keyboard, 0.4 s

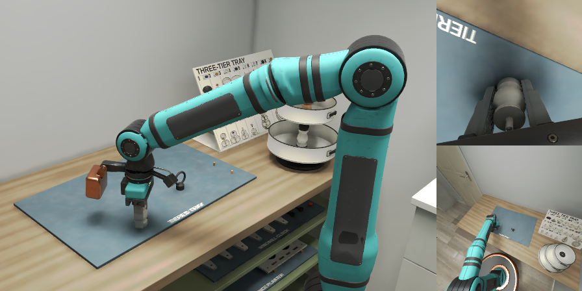R -169 719 1041, 0 100 0, -9 0 -100, 32. Camera 1497, 2 43 90, 100 -4 0

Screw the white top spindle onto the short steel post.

> d35 r41 w31 q6 x10
